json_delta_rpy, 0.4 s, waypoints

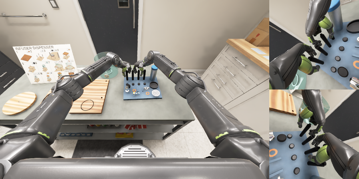R 678 -32 90, 0 0 -100, 67 74 0, 40, tips 15 19 124, 24 74 125, 6 74 125, -10 40 66, -21 39 60. L 672 67 91, 0 1 -100, -84 55 0, 39, tips 15 -20 124, 24 -74 125, 7 -74 125, -10 -40 66, -21 -39 60. Base. Head 0 52. Camera 101 0 602, 62 0 -79, 0 -100 0

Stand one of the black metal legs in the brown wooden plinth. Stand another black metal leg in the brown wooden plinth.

{"right": {"position": {"x": 0.7, "y": 0.3, "z": -0.5}, "rotation": {"roll": -0.1, "pitch": -0.4, "yaw": 0.0}, "grip": 0.31, "thumb": {"thumb_x": 0.0, "thumb_y": 5.0, "thumb_z": 0.0}, "index": {"index_x": 0.0, "index_y": -5.0, "index_z": 0.0}, "middle": {"middle_x": 0.0, "middle_y": -5.0, "middle_z": 0.0}, "ring": {"ring_x": -0.1, "ring_y": 0.1, "ring_z": -0.7}, "little": {"little_x": 0.5, "little_y": -0.8, "little_z": 0.0}}, "left": {"position": {"x": -0.2, "y": -0.1, "z": 0.3}, "rotation": {"roll": 0.1, "pitch": 0.2, "yaw": 0.4}, "grip": 0.31, "thumb": {"thumb_x": 0.0, "thumb_y": -5.0, "thumb_z": 0.0}, "index": {"index_x": 0.0, "index_y": 5.0, "index_z": 0.0}, "middle": {"middle_x": 0.0, "middle_y": 5.0, "middle_z": 0.0}, "ring": {"ring_x": -0.1, "ring_y": -0.1, "ring_z": -0.7}, "little": {"little_x": 0.3, "little_y": 0.3, "little_z": 0.3}}, "base": {"forward": -0.5, "left": 0.1, "turn_left": 0.0}, "head": {"pan": 0.0, "tilt": -0.1}}
